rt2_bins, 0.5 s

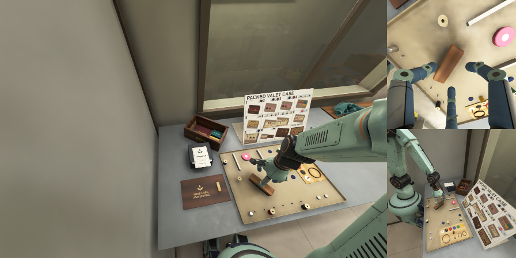R 300 -88 79, 3 -2 -100, 75 -67 3, 64, tips 0 -40 147, 34 20 147, -35 20 147. Base. Camera 50 217 665, 66 6 -75, 9 -100 0

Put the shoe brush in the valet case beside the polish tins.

0 125 126 121 128 128 128 139 128 128 128 128 128 128 128 128 128 128 128 128
